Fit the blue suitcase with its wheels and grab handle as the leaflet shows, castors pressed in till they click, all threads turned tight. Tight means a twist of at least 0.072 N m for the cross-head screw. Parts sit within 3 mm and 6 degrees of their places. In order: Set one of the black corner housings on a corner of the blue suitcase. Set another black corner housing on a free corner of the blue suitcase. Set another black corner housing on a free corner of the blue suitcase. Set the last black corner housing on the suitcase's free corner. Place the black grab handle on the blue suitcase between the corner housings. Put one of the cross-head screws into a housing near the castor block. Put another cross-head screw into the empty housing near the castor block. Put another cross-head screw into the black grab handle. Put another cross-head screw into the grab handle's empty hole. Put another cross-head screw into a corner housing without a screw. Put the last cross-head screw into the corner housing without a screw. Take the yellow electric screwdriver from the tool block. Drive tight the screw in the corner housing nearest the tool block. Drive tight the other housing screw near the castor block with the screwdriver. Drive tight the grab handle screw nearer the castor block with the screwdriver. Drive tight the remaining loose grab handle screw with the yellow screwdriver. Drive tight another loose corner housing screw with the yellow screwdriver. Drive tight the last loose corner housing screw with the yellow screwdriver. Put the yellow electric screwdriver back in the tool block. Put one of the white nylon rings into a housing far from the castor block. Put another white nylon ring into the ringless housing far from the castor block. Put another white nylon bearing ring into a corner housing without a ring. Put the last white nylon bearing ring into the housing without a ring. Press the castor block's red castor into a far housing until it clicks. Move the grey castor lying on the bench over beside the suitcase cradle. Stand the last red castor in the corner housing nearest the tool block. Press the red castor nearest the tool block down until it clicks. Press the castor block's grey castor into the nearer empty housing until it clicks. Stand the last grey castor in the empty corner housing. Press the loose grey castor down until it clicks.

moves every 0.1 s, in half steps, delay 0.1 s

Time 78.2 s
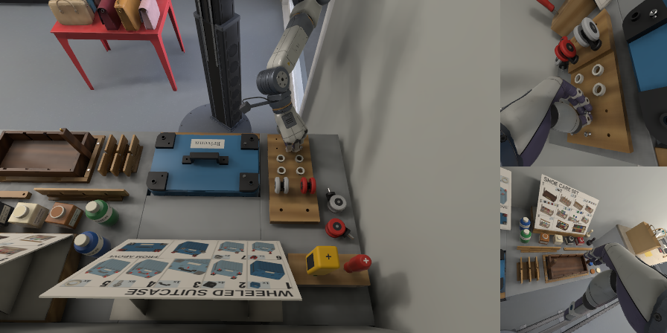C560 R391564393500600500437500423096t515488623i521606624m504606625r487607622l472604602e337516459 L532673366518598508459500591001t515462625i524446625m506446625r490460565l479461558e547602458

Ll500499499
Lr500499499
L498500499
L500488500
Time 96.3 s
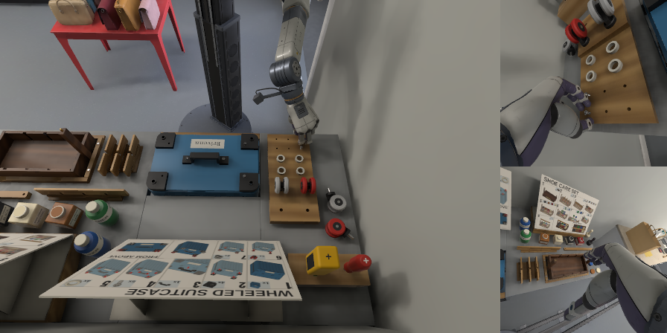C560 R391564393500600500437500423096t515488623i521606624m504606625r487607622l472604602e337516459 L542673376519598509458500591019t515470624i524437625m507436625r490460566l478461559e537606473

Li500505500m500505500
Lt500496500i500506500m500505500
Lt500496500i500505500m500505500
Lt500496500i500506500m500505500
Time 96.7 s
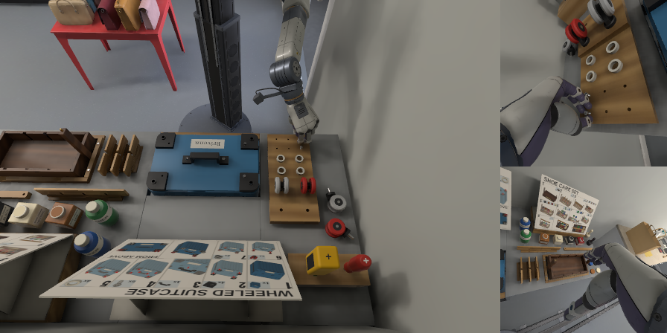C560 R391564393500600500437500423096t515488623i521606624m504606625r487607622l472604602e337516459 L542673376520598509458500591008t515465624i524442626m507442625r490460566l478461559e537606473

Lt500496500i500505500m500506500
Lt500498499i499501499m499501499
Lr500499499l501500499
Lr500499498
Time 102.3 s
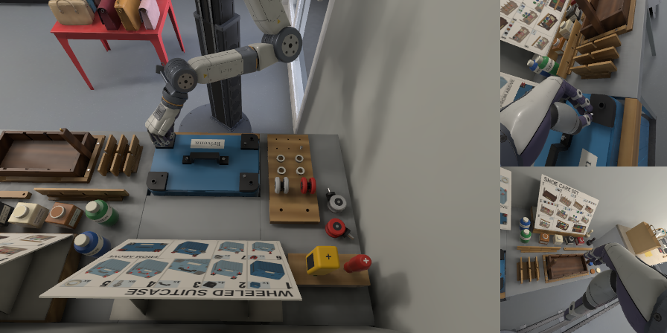C560 R391564393500600500437500423096t515488623i521606624m504606625r487607622l472604602e337516459 L435666367505600494577500563002t515463624i524447625m506445626r490459564l479460557e524622424

Lt500502500i500498500m500498500
L500502500t500504500i500495500m500495500
Lt500505500i500495500
Lt500503500i500493500m500495500
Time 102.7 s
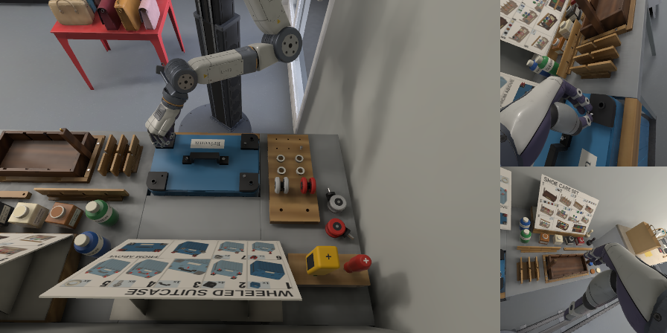C560 R391564393500600500437500423096t515488623i521606624m504606625r487607622l472604602e337516459 L435666367505600494577500563007t515465624i524445625m506442626r490459564l479460557e524622424

Lr500500501l500500501
Lm500499499r500500502
Ll500500502
L500498500t500503500i500497500m500498499
L500492500l500501501
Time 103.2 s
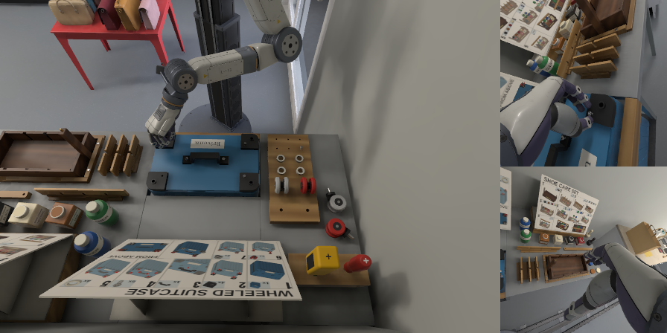C560 R391564393500600500437500423096t515488623i521606624m504606625r487607622l472604602e337516459 L435666367505600494577500563014t515467624i524439625m506439625r490459565l479460559e524622424

L511482501498494499500m500498500
L547474499498482499500
L583474501499470497500
L610484500497462497500
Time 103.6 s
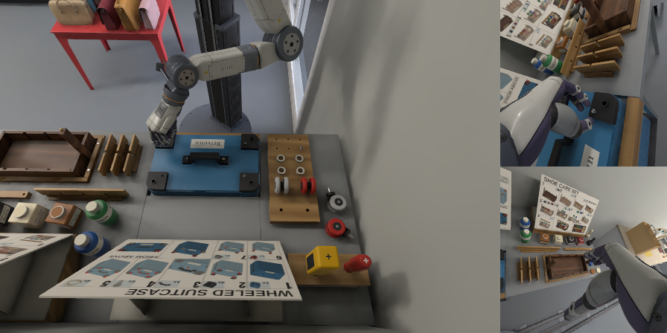C560 R391564393500600500437500423096t515488623i521606624m504606625r487607622l472604602e337516459 L438663367506600493574500567019t514470624i524436625m506437625r490459566l478461560e526621426

L621496501497458497500
L625500501497458497500
L625502501498458495500
L626500499498456495500
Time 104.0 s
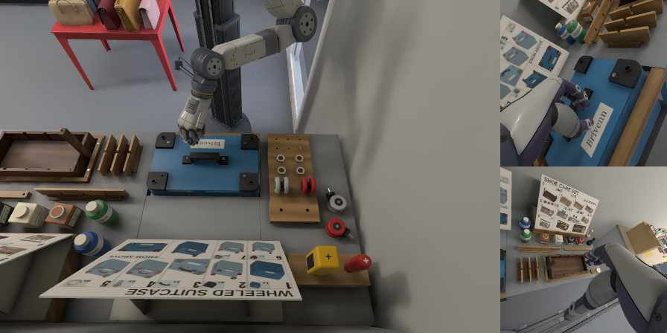C560 R391564393500600500437500423096t515488623i521606624m504606625r487607622l472604602e337516459 L462661367509599494552500585019t514470624i524436625m506437625r490459566l478461560e536615441

L626500499498456495500
L626500499498458495500
L625502501500458496500
L626502499500456496500
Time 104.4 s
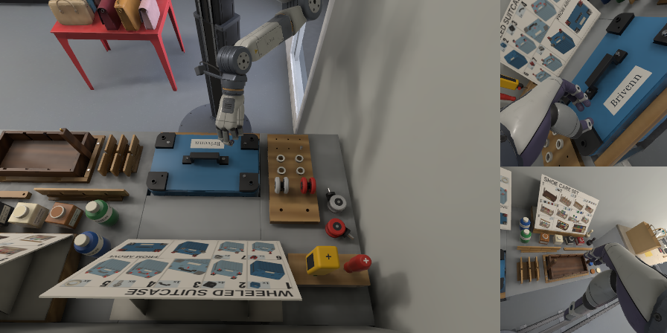C560 R391564393500600500437500423096t515488623i521606624m504606625r487607622l472604602e337516459 L489661367514599497524500597019t514470624i524436625m506437625r490459566l478461560e541609456

L626502499501456494500e501484540
L626500499501458494500e502484529
L626500499501458494500e501490522
L626506499501456494500e495498515
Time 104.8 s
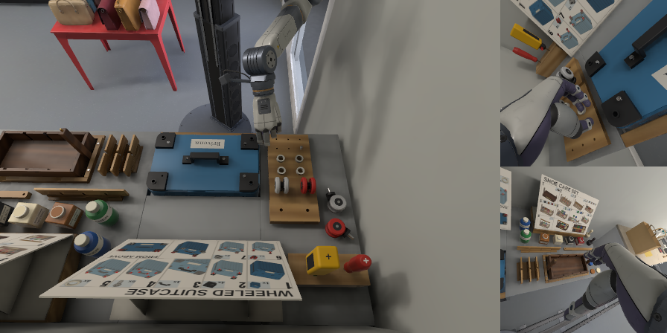C560 R391564393500600500437500423096t515488623i521606624m504606625r487607622l472604602e337516459 L515661367517599502493499600019t514470624i524436625m506437625r490459566l478461560e541605465

L617514499501458494500e492506507
L591526498500466496500e487514499
L563534498499474497500
L529524498501484498500
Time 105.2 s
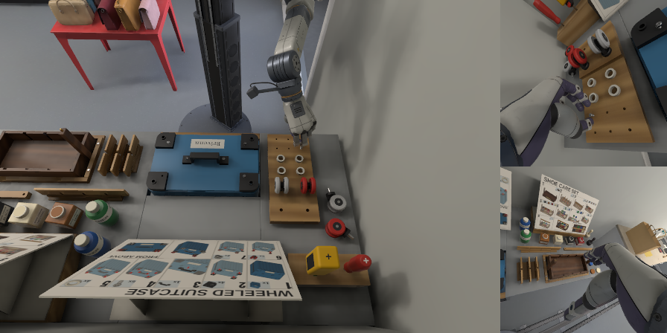C560 R391564393500600500437500423096t515488623i521606624m504606625r487607622l472604602e337516459 L538664367519598507465500594019t514470624i524436625m506437625r490459566l478461560e540606467

L511510501
hold
hold
hold
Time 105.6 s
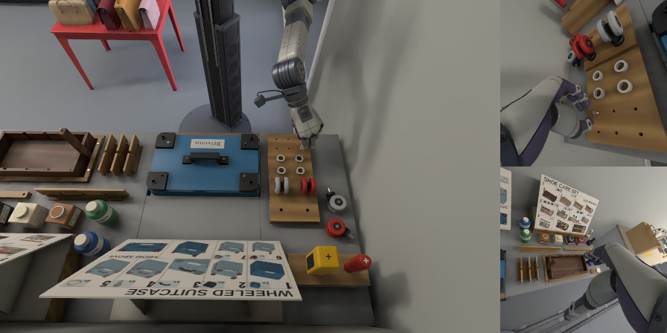C560 R391564393500600500437500423096t515488623i521606624m504606625r487607622l472604602e337516459 L543667367519598509459499591019t514470624i524436625m506437625r490459566l478461560e539608466

L499514497498500499500
L498528495
L498534495
L499528497
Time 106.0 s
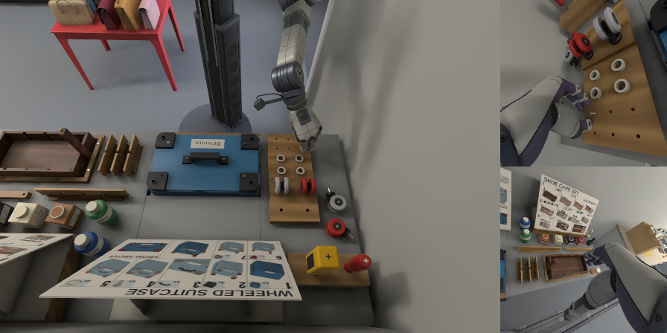C560 R391564393500600500437500423096t515488623i521606624m504606625r487607622l472604602e337516459 L542670366519598508459500591019t514470624i524436625m506437625r490459566l478461560e537609466

L498518499
hold
hold
hold
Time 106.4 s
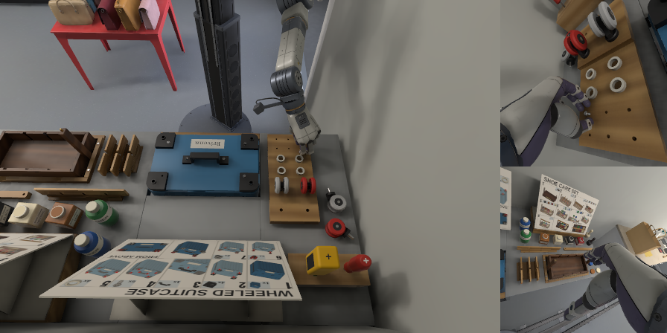C560 R391564393500600500437500423096t515488623i521606624m504606625r487607622l472604602e337516459 L542673366519598508459501591019t514470624i523436625m506437625r490459566l478461560e536611465

hold
Lt501495500i500504500m500504500
hold
Li500504500m500504500
Lt500496500i500505500m500504500
Lt500497500i500505500m500504500
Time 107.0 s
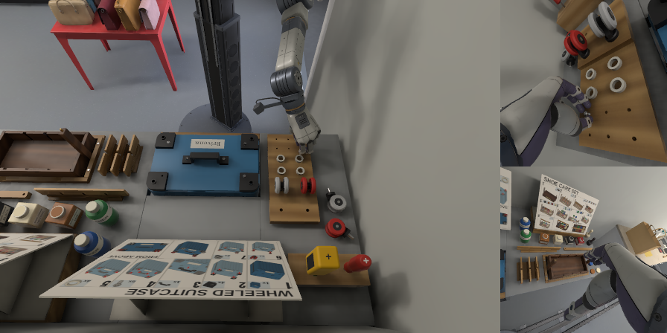C560 R391564393500600500437500423096t515488623i521606624m504606625r487607622l472604602e337516459 L542673366519598508459501591012t515466624i523439625m506440625r490459566l478461560e536611465

Lt500496500i500505500m500504500
Lt500496500i500506500m500504500
Lt500498500i500506500m500502500
Lt499500500m500501500
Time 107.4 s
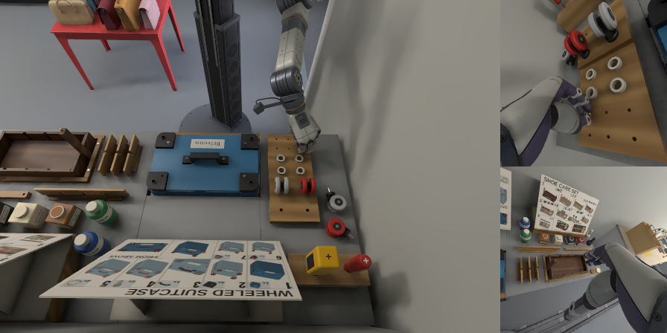C560 R391564393500600500437500423096t515488623i521606624m504606625r487607622l472604602e337516459 L542673366519598508459501591004t515463624i524444626m506444625r490459566l478461560e536611465

Lt500498499i500500499m500501499r500500499l501500499
Li500498499m500502499
Lt500496499i500499500m500503499r500500498l500499498
hold
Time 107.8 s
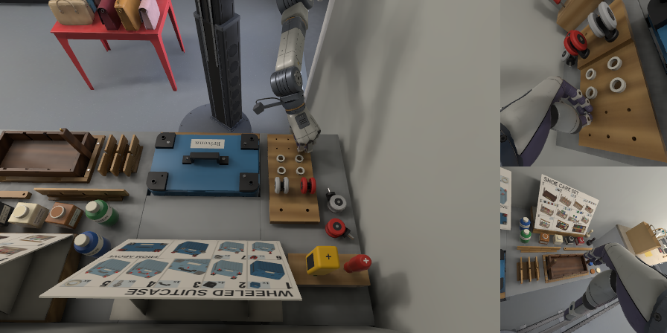C560 R391564393500600500437500423096t515488623i521606624m504606625r487607622l472604602e337516459 L542673366519598508459501591002t515462624i524447625m506444625r490459565l479461559e536611465

hold
L502502501
L502500501
L502488501
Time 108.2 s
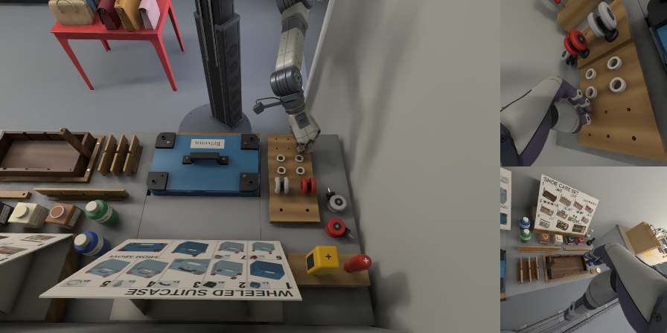C560 R391564393500600500437500423096t515488623i521606624m504606625r487607622l472604602e337516459 L542673366519598508459501591001t516462624i524447626m506445626r490459564l478460558e536611465

L496474498500502500500
L468458492500512500500
L435446483499524502500e523482489
L410438476498532504500e526482477
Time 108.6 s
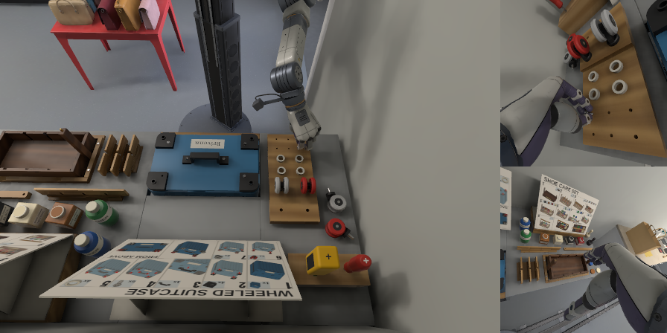C560 R391564393500600500437500423096t515488623i521606624m504606625r487607622l472604602e337516459 L540668365519598508462500592001t516462624i524447626m506445626r490459564l478460558e537609466

L397438475500536504500e527486466
L391446474500538504500e521494455
L385456471500538504500e515500443
L382472470500538504500e506508434
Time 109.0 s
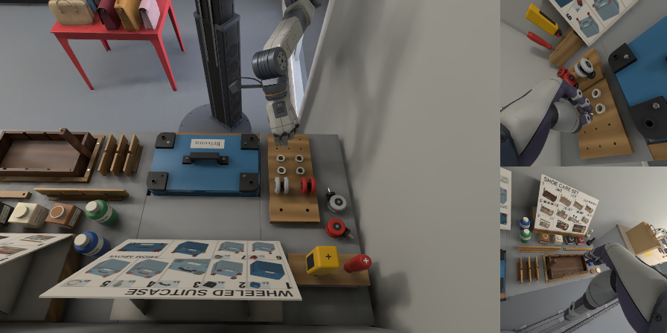C560 R391564393500600500437500423096t515488623i521606624m504606625r487607622l472604602e337516459 L520656360518598502485500599001t516462624i524447626m506445626r490459564l478460557e542607459

L380486469500536504500e499516427
L377496470502538505500
L376498469501538507500
L378500468501536507500
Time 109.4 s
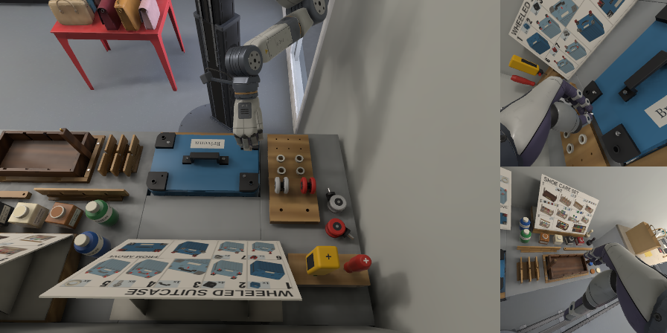C560 R391564393500600500437500423096t515488623i521606624m504606625r487607622l472604602e337516459 L495652354516599498512500599001t516462624i524447626m506445626r490459564l478460557e542610444

L378500468500536504500
L377500470500536504500
L380504469502536505500
L380514469502538505500
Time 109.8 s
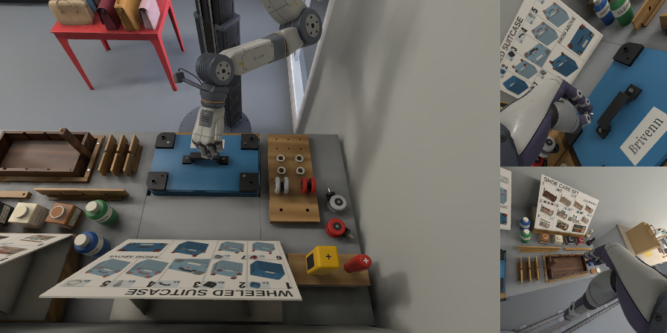C560 R391564393500600500437500423096t515488623i521606624m504606625r487607622l472604602e337516459 L469652348512599495537500593001t516462624i524447626m506445626r490459564l478460557e536614426

L388528470502538505500
L409542478503534503500
L435548483503526503500
L468532492501514503500
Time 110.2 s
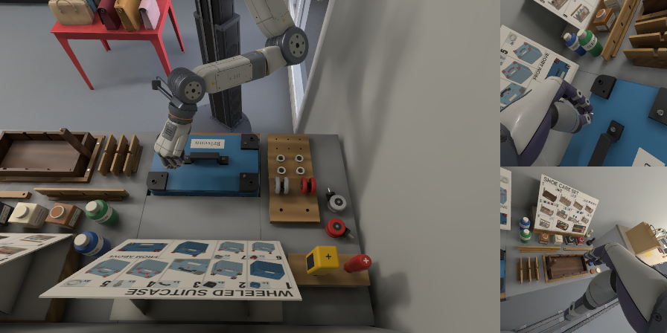C560 R391564393500600500437500423096t515488623i521606624m504606625r487607622l472604602e337516459 L447657342508600495560499580001t516462624i524447626m506445626r490459564l478460557e525617411

L490514498
L499502502
L501500503499500502500
hold
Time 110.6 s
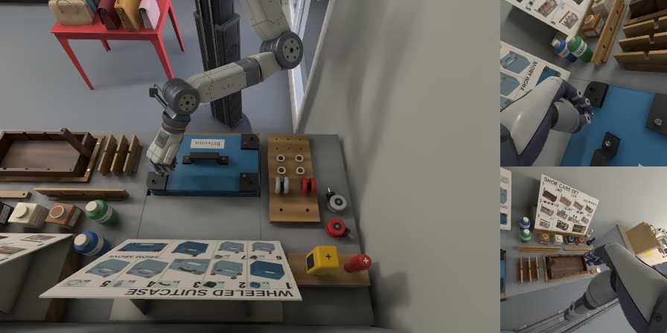C560 R391564393500600500437500423096t515488623i521606624m504606625r487607622l472604602e337516459 L442662341507600495565499576001t516462624i524447626m506445626r490459564l478460557e522618409

hold
L482504492
L467506485
L461506484
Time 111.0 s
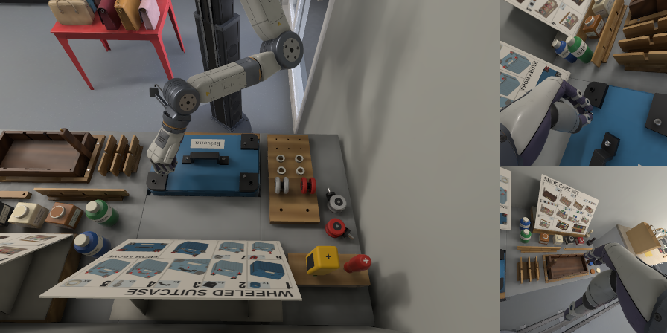C560 R391564393500600500437500423096t515488623i521606624m504606625r487607622l472604602e337516459 L441662341507600494565500576001t516462624i524447626m506445626r490459564l478460557e521618409

L471506487
L479506493
L489506495
L495506497
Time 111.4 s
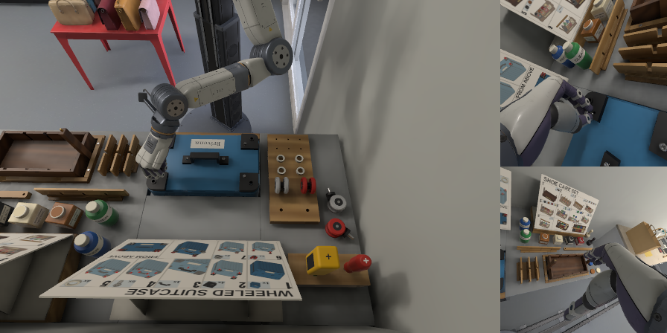C560 R391564393500600500437500423096t515488623i521606624m504606625r487607622l472604602e337516459 L435663338507600495565500576001t516462624i524447626m506445626r490459564l478460557e515621407

L500506500
L500504500
hold
hold
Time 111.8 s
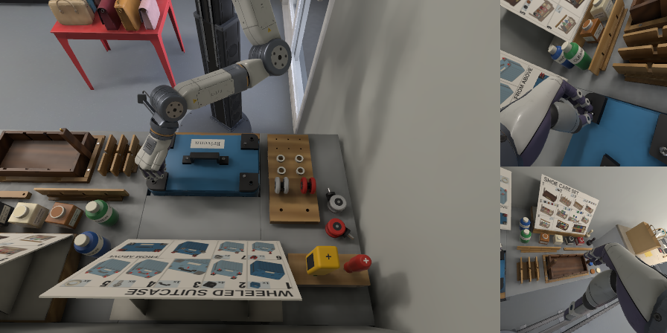C560 R391564393500600500437500423096t515488623i521606624m504606625r487607622l472604602e337516459 L434664338507600494565500576001t516462624i524447626m506445626r490459564l478460557e514621407

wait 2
L502502501
hold
L502506501
L500508500
